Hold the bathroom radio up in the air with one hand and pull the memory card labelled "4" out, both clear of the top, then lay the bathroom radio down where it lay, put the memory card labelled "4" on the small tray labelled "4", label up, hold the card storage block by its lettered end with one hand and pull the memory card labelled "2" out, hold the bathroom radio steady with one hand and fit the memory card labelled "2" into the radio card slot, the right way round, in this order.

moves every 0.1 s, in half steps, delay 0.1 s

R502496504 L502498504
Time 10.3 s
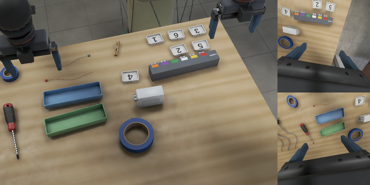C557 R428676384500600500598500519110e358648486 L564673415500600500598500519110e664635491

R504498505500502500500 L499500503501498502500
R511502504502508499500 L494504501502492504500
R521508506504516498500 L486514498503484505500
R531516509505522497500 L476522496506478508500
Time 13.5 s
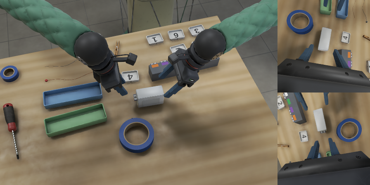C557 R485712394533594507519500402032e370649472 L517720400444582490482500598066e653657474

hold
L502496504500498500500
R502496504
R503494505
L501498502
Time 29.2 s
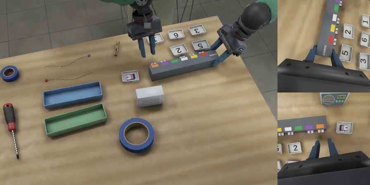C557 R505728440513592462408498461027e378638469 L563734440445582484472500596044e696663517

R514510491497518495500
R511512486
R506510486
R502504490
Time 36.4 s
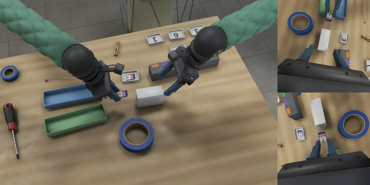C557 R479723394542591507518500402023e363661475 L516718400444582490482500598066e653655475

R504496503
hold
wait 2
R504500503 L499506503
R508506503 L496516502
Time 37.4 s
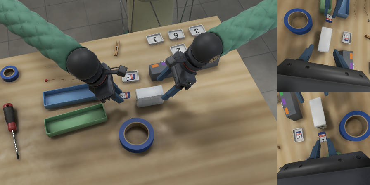C557 R482727394542591508518500402023e364662473 L515725400444582490482500598066e651659473

R509510505 L495524503498500501500e487520486
R506506504 L496514502
hold
hold
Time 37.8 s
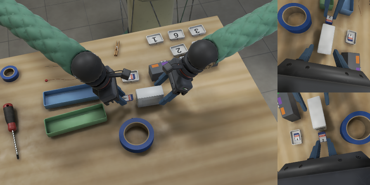C557 R484730394542591508518500402023e365662472 L513731400444582489482500598066e650661471

hold
R504496503 L502498504500500500460
L502498504500500500460
L501496502500500500460
L501496502500500500460
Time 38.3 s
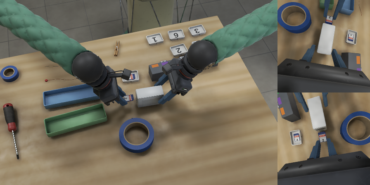C557 R484730394542591508518500402023e365663471 L513731400444582489482500598045e650661471

L501496502500500500490
L502496504500500500490
L502496504500500500490
L501498502
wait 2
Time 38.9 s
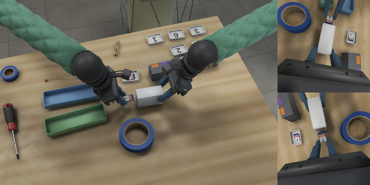C557 R484730394542591508518500402023e365663471 L513731400444582489482500598040e650661471

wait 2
R508498503
R511498504
R512498503
R512496503
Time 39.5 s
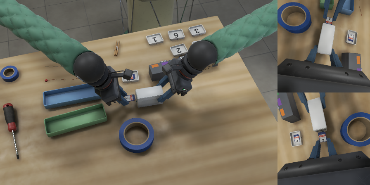C557 R485730394542591508518500402023e366662471 L513731400444582489482500598040e650661471

R513496505
R512496505
R512496505
R512496503
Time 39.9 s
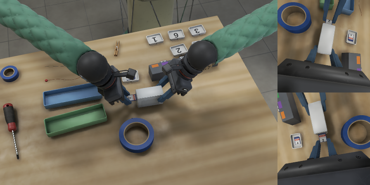C557 R488730395542591508518500402023e367662470 L513731400444582489482500598040e650661471

R512496503
R513496505e515498486
R513496505e515496486
R513496505
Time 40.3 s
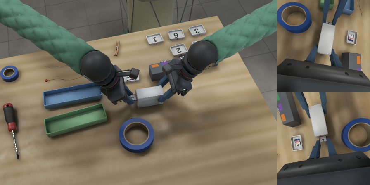C557 R490730395542591508518500402023e368661469 L513731399444582489482500598040e650661471

R513496505
R513498505
R513498505
R511496504
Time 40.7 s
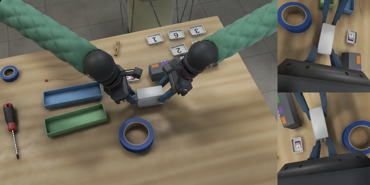C557 R492730395541591508518500402023e370660468 L513731399444582489482500598040e650661471

hold
R506498504501500497500
hold
hold
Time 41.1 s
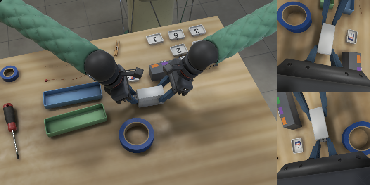C557 R493730395542591508519500402023e370660467 L514731400444582489482500598040e650661471

R502496504
R499496503
R499496503
R498496501 L499498503
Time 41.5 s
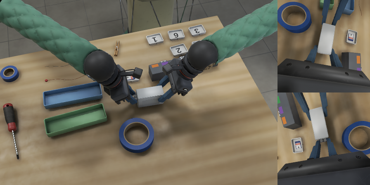C557 R492730396542591508519500402023e370661468 L513731400444582490482500598040e650661471

hold
hold
hold
R499496503500500500513 L502498504500500500526
hold
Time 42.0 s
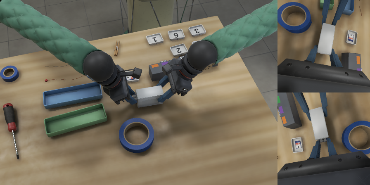C557 R492730395542590508519500402023e369661468 L513731400444582489481500598040e650661471

hold
hold
R498494501 L503490501
R488490499 L504480503
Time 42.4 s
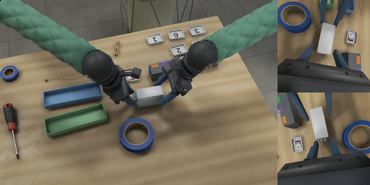C557 R491730395542590508519500402036e369661468 L513732400444582490482500598066e650661471

R474480497 L506464504
R458466496 L509442505
R451452495500500500524e485494519 L513428509
R453442494 L520426515e511476514
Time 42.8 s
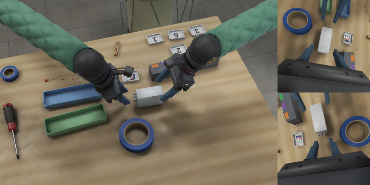C557 R485725394542590508519500402036e366661471 L514723400444582489481500598066e651658473

R460444495 L526436516
R467454496 L525446515
R476464496 L519460511
R486476498 L512472507
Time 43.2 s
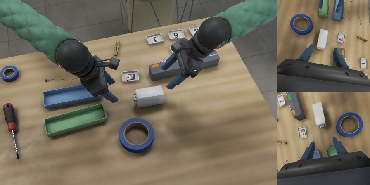C557 R476715393542590508519500402060e362660476 L519710403444582489481500598066e655652477

R493486499 L507484505
hold
hold
R502496504 L502498504
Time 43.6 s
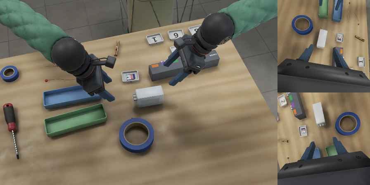C557 R475713392542590508519500402060e361659477 L520708403444582490481500598066e657651479

hold
hold
hold
L502496504
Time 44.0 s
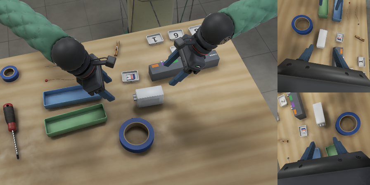C557 R475713392542590508519500402060e361659477 L520708404444582490482500598066e657651479

hold
hold
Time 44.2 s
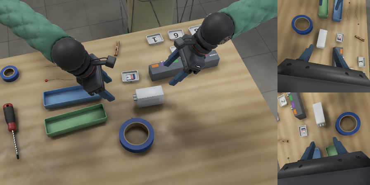C557 R475713392542590508519500402060e361659477 L520708404444582490482500598066e657651479

hold
hold
hold
hold
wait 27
done
